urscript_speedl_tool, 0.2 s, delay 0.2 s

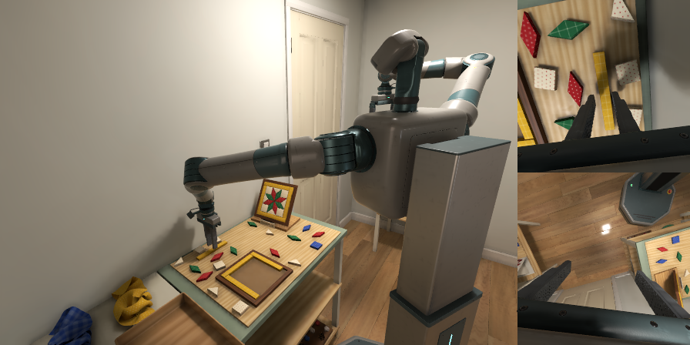R 630 231 1314, 0 100 0, -92 0 -39, 128. L -273 713 1052, 1 100 -1, -74 1 68, 34. Base. Camera 763, -2 32 95, 100 6 0

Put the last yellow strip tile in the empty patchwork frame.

speedl(in_tool([0.002, 0.000, -0.001, 0.00, 0.00, 0.00]), a=5) # right
rq_move(0) # right
speedl(in_tool([-0.001, -0.002, -0.001, 0.00, 0.00, 0.00]), a=5) # left
rq_move(187) # left
set_base([0.000, 0.000, 0.00])
